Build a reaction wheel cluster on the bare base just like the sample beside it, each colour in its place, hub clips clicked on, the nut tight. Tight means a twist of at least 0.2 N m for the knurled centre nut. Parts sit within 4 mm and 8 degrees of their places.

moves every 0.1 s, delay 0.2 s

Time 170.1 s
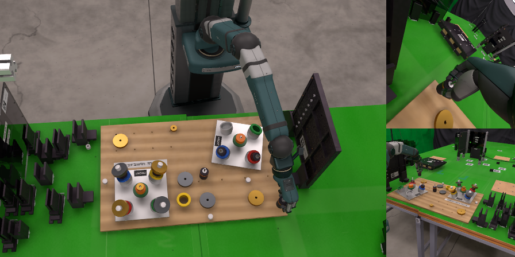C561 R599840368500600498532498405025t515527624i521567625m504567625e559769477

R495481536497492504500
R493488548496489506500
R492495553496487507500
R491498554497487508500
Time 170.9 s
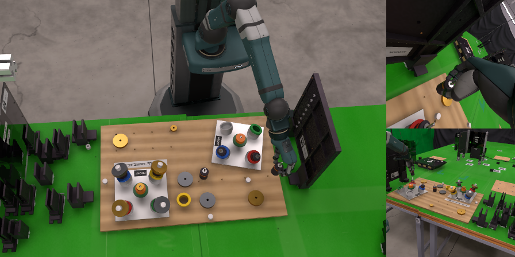C561 R595830396489599489553496415024t515527624i522567625m504567625e552746503

R493498554499485510500
R494498551500484510500
R493498549500484510500
R494498547501484509500
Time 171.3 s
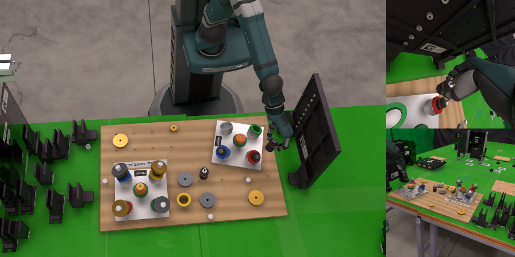C561 R592829422478596481572502431024t515527624i522567625m504567625e546738521

R494500544501485509500
R492508533501489508500
R491516521501493506500
R493518508
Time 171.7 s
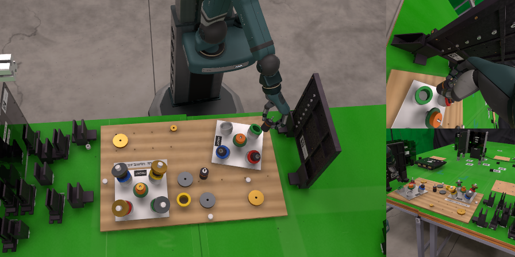C561 R589828440471593475584512447024t515527624i522567625m504567625e540736536

R495515500500501501500
R497508498
R499502499
R500500500500500500500
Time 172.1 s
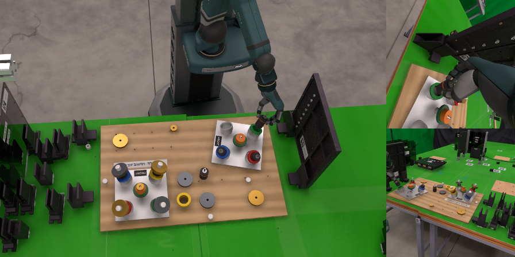C561 R586835447468591473587518455024t515527624i522567625m504567625e539736537

hold
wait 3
R499501498
R499503497
R499504498
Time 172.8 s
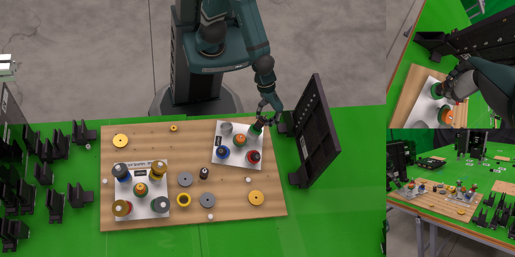C561 R585836447468591473587518454024t515527624i522567625m504567625e539736537

R498504498
R497503499499500500500
R498504499
R498505498500501500500
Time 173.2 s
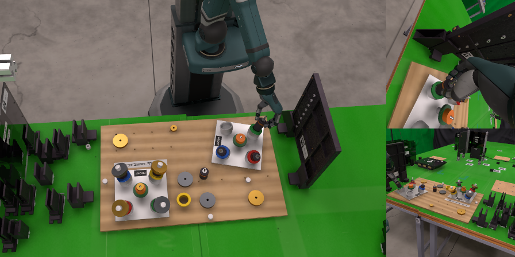C561 R585838446467591473587518454024t515527624i522567625m504567625e540736535

R497507498500501500500
R497508497499501500500
R496508497499501499500
R497507498
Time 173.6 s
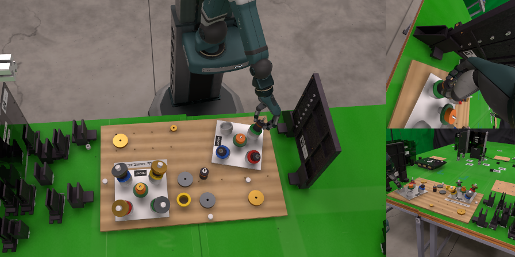C561 R584840445467590473587517453024t515527624i522567625m504567625e541736534

R498505498500501500500
R498503499500501500500
R499502499
hold
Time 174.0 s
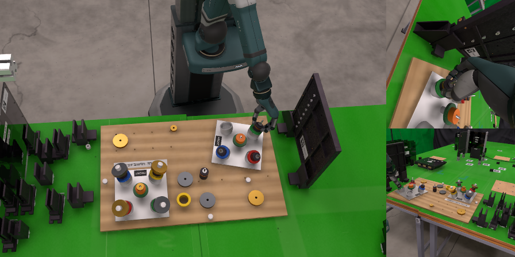C561 R583843444467591473586517452024t515527624i522567625m504567625e542736532

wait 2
R499500500t501511497i499493498m501495499
Rt500504499i500498499m500498499
Rt500499500i500501500m500501500
Rt500497500i500503500m500503500
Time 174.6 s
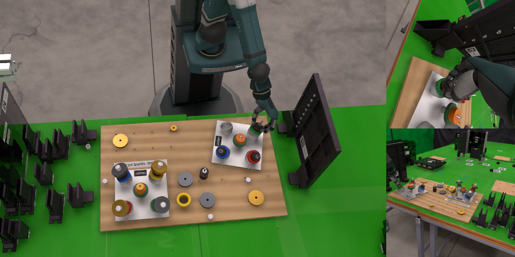C561 R582844444467590473586517452025t516527624i521567625m504567625e542736531

Rt500495500i500505500m500505500
Rt500492500i500508500m500508500
Rm500506500
Rt500496500i500503500m500503500
hold
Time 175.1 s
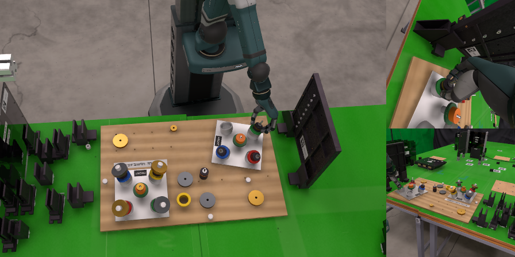C561 R582844444467590473586516452035t515522624i522572625m504572625e542736531

hold
R501498501
R504489503501499500500
R507477506501497501500
R508466509501497501500
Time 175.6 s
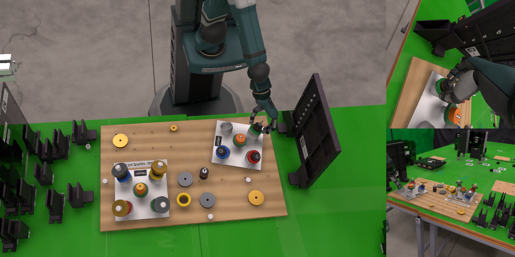C561 R583844444467591473586516452042t515518624i522576625m504575625e542736532

R504462509501499500500
R489475501500507497500
R474492492499514495500
R466501487499517494500
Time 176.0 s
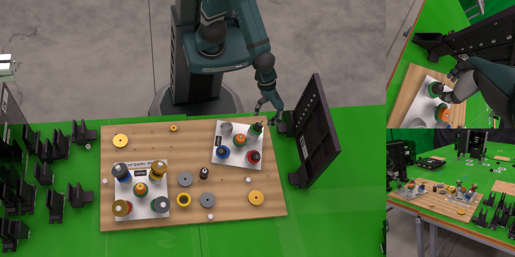C561 R585833447468591473587518455042t515518624i522575625m504575625e538735540

R463502487498518494500
R461502487498518494500
R460502487498518494500
R459502487498518495500
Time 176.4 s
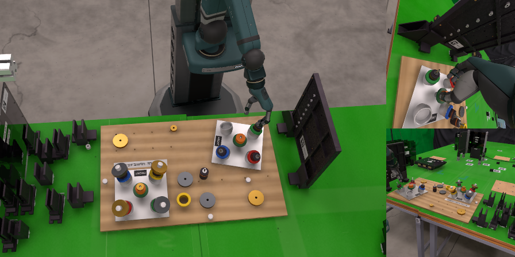C561 R575829444470593478578510438042t515518624i522575625m504575625e536736544

R457503488499518495500
R455503490499519495500
R454503492499518496500
R452503495499518496500
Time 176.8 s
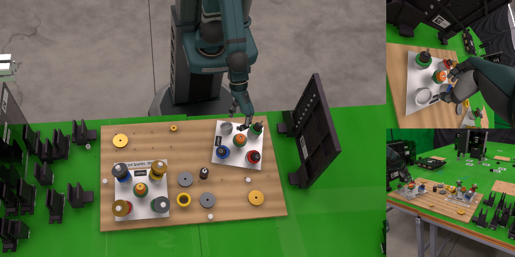C561 R556830440473595484556502417042t515518624i522575625m504575625e536736546

R451503498499519496500
R450503500500519496500
R449503503500518497500
R446504505501518497500
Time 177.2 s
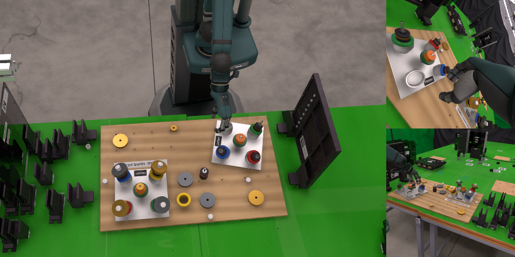C561 R538831438477597490531497405042t515518624i522575625m504575625e537736546

R446505507501519497500
R446512507501518498500
R449520507501516498500
R462529506501512499500
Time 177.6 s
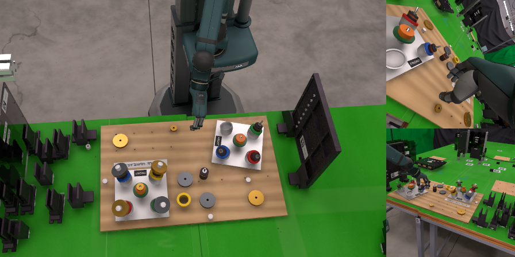C561 R517833441481598496503497400042t515518624i522575625m504575625e538736546

R477535504501506500500
R488530502
R494521502
R498510502
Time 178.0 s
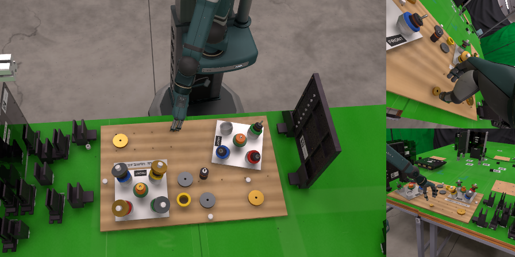C561 R503844444483599501486498401042t515518624i522575625m504575625e535736536

R499503501500500500500
hold
hold
hold
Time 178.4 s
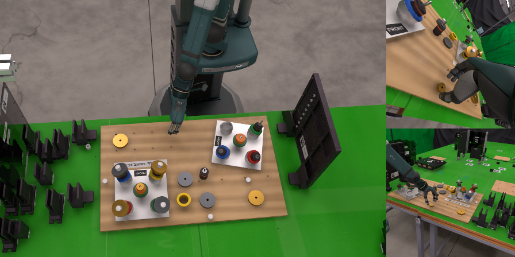C561 R501850444483598501485499401042t515518624i522575625m504575625e534736531

R500507499t500503500m500499500
R500514499t500508499i499496500m500497499
R500515499t500503500i499499500m500499500
R500511500t500508499i499495500m500497500
R500506501t500501500i500499500m500499500
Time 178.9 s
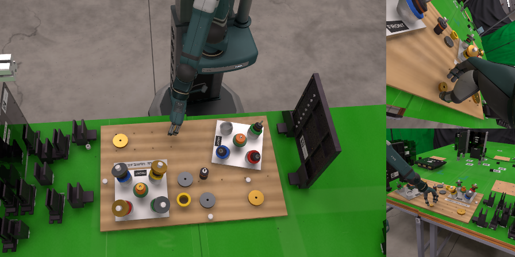C561 R501853444483598501485499401039t516521624i521575625m504574625e532736529

Rt500506499i500496499m500497499
R500500500t500496501i501501500m501500500
Rm500500501
Ri500502501m500501501
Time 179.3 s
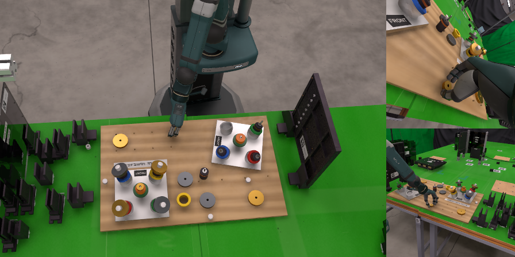C561 R501856444483598501485499401031t516525624i521571625m504572625e531737526

Rt500504500i500497500m500495500
Ri500496500m500494500
Rt500506500i500495500
Rt500505500i500496500m500495500
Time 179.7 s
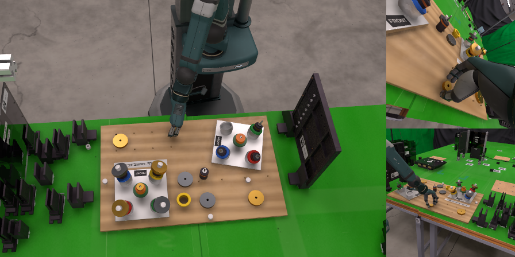C561 R501856444483598501486499401034t515523625i521572625m504572626e531737526

Ri500496500m500494500
Rt499504500i500496500m500494500
Rt499500500i500501500m500499500
Rt500506498i500498499m500499498
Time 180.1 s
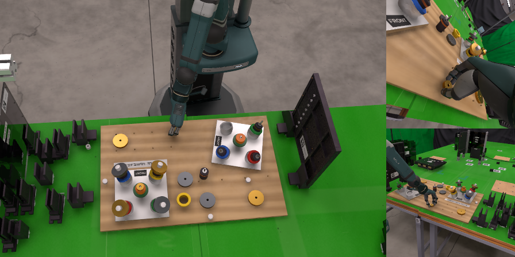C561 R501856444483598501486499401022t516529625i521566625m504565626e531737526

Rt501511497i500495499m500498498
Rt501514496i499492498m500496498
R500497500m500495498
R500493500t500508498i499494499m500496499
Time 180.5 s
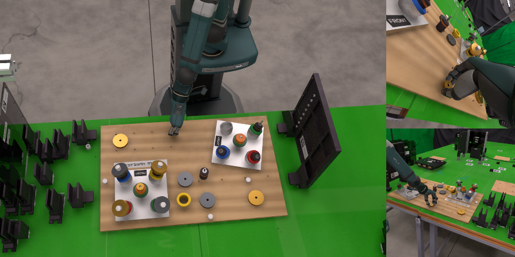C561 R501856444483598501486499401020t516530624i521566625m504564625e531737526

R500486500
R500477500
R500477500i500494498
R499488500
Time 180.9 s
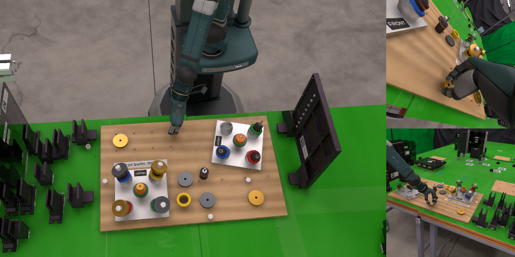C561 R501854444483598501486499401019t516530624i521566625m504564625e533736529

hold
R500500500
hold
R500494500
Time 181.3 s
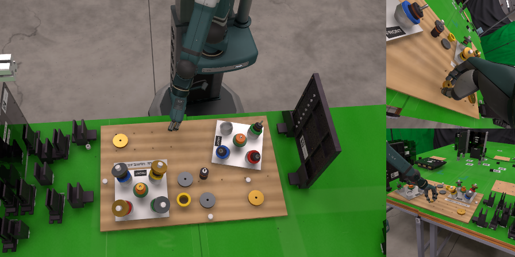C561 R501847444483598501485499401019t515530624i521565625m504564625e534736534

R500483500
R509475499500498500500
R528474496500493500500
R543478492500489500500
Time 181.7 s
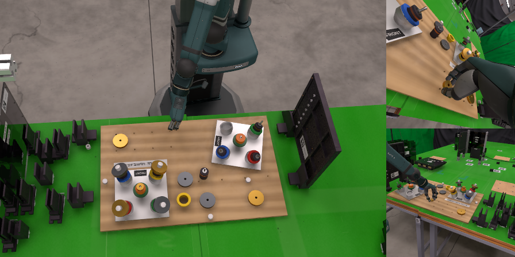C561 R501844444483598501485499401019t515530624i521565625m504564625e535736536

R551484490500486499500
R555487489500485499500t501510497i500493498
R558489489500485499500t501512497m501496499
R559489490500485499500i499492498
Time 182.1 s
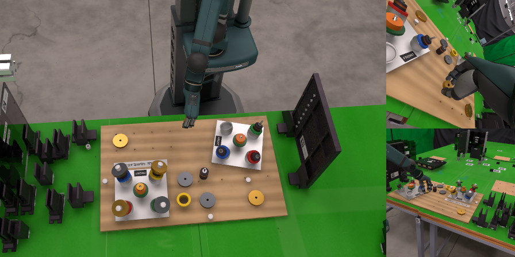C561 R516834441483598498500498400019t515530624i521565625m504564625e538735544

R559489490500485499500i499492498
R559489490500485500500m500495498
R560489490500485500500
R556494491500486500500
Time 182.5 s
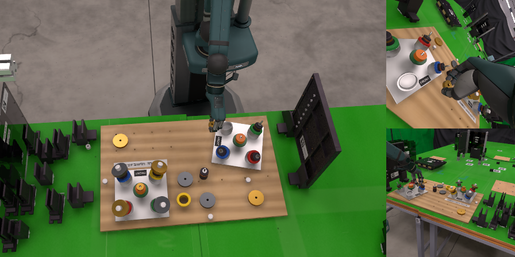C561 R536830436483599495520499402019t515530624i521565625m504564626e537735543

R546505493500489499500
R532514496499493499500
R516517499
R506515501
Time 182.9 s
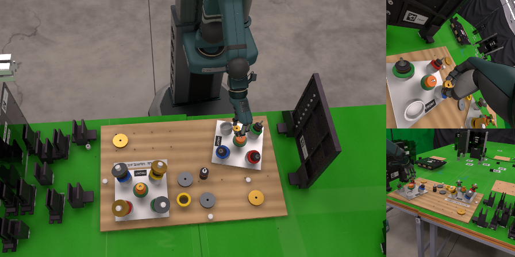C561 R560827430484598492541499409019t515530624i521565625m504563625e538736537

Rt500510497i500494498m500496499
R502502500t500508498i500495499m500497499
hold
hold
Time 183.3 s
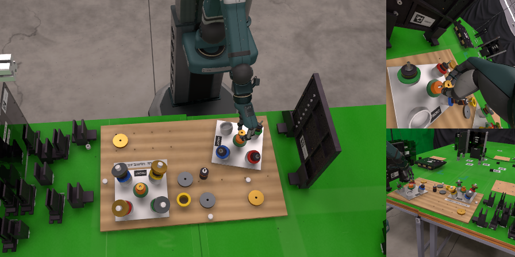C561 R564833430485598491544498410019t515530624i521565625m504563625e539736533

hold
hold
hold
R499503500501502498500
R499506499501505497500
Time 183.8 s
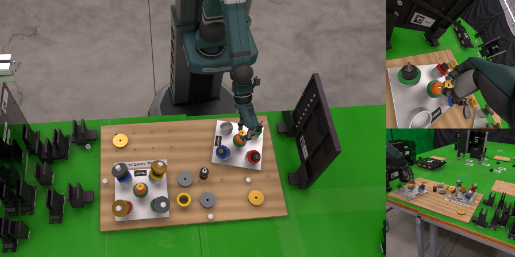C561 R565833430485598491544498410019t515530624i521565625m504563626e539736533

R499506499
R500505500
R500505500
R500505500
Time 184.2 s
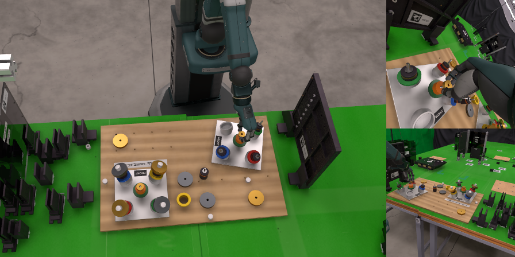C561 R564835430488599492540498408019t515530624i521565625m504563626e539736532

R500505500
R500504500
R500503500
hold
